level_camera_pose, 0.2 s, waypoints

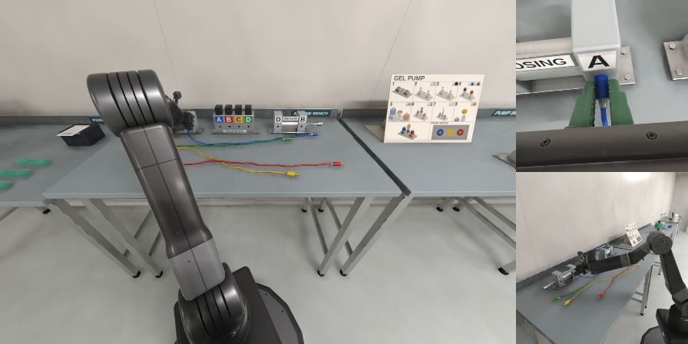R -339 365 793, 1 69 72, 100 0 -1, 14. Base. Camera 416, 0 63 77, 100 0 0
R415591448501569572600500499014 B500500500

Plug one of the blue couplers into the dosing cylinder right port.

R416591448501570572600500499029 B500500501
